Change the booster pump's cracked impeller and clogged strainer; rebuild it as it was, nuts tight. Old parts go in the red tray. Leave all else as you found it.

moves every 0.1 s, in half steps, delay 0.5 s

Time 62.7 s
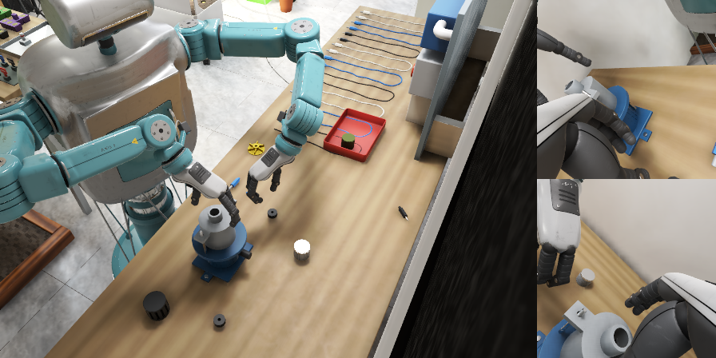C548 R460688396500600500587500451094t515492624i521601626m504601626e380631363 L487705424500600500582500557031t515477624i521430625m504429625e514648505

R499540498502502499500t500504500i500498500m500496500
R500530500t500504500
R500516500500498500500t500504500i500497500m500496500
Rt500504500i500497500m500496500
Rt500504500m500496500
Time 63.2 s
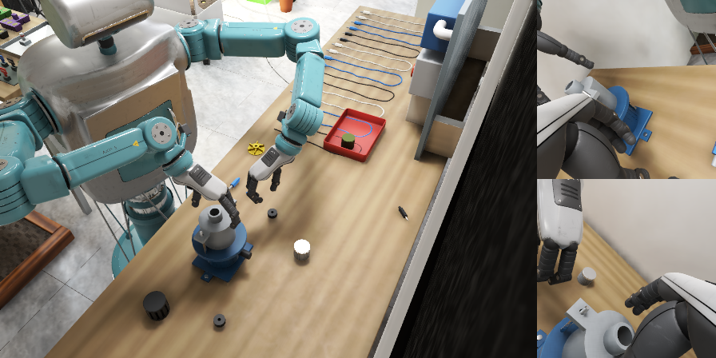C548 R460691396500600500587500451093t515492624i521601626m504601626e380632363 L487705424500600500582500557031t515477624i521430625m504429625e514648505

R500500500500502500500t500504500i500497500m500496500
Rt500504500m500496500
R500500500500498500500t500501500i500498500m500495500
Rt500499500i500498500m500500499
hold
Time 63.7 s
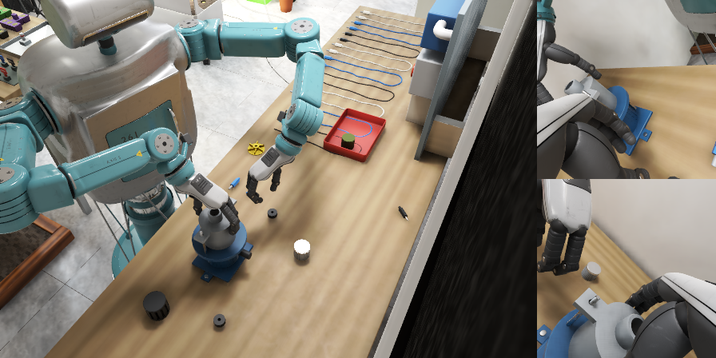C548 R460696396500600500587500451081t515499625i521596626m504594626e381636362 L487705424500600500582500557031t515477624i521430625m504429625e514648505

Rt500499500i500498500m500501500
Ri500498499
hold
R500488500t500504500i500501500m500498500
R500470500t500511501i500496501m500496500
